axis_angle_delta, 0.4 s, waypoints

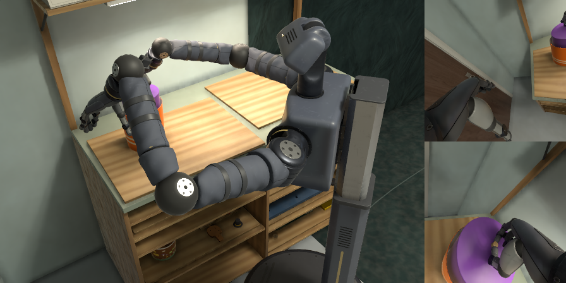R 717 -119 236, 7 0 -100, 100 7 7, 3, tips 18 34 106, 19 58 108, 7 46 62, -10 42 56, -22 42 51. L 519 321 405, 0 0 -100, -100 0 0, 96, tips 15 12 123, 21 -106 124, 4 -106 125, -13 -107 122, -28 -104 102. Base. Camera -138 1104 1056, 34 -73 -59, -92 -38 -6

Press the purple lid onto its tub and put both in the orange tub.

right position: 0.0 -0.1 -5.7; rotation: 0.84 0.39 0.37 0.1; gripper: 0.0; thumb: 0.1 0.5 -0.2; index: 0.1 -0.6 -0.3; middle: 0.0 0.0 0.0; ring: 0.0 0.0 0.0; little: 0.1 -0.1 0.1
left position: -0.1 0.0 0.0
base: 0.0 0.0 0.0
